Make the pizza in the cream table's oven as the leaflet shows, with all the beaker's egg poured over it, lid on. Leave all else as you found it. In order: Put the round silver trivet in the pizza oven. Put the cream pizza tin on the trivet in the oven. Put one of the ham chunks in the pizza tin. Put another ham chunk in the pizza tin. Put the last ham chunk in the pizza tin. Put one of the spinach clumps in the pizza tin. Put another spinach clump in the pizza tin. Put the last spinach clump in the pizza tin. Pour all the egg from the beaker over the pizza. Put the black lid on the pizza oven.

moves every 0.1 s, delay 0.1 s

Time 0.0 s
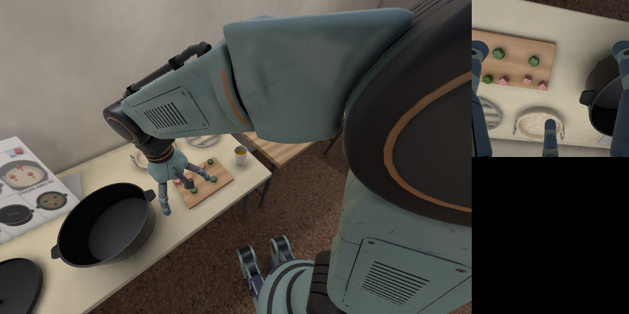C552 R457606306501600499405500470142t500418647i571541647m429541647e529510269

hold
B501502502
B504506506
B508511512
B512517518
B515522523
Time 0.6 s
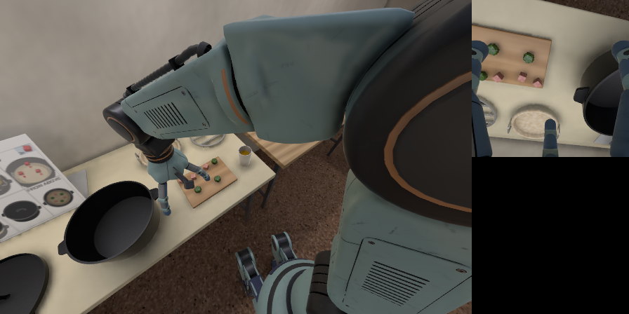C552 R457605306500600499405500470142t500418647i571541647m429541647e529510269

B517527527
B520531532
B522533535
B523535537
B524537538
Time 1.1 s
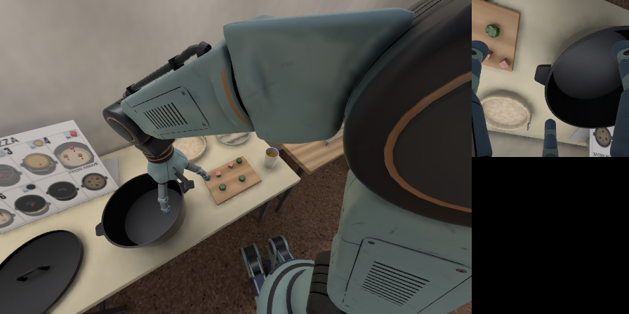C552 R457605305501600499405500470142t500418647i571541647m429541647e531510269

B523536537
B523535536
B522533534
B520530532
B517527528
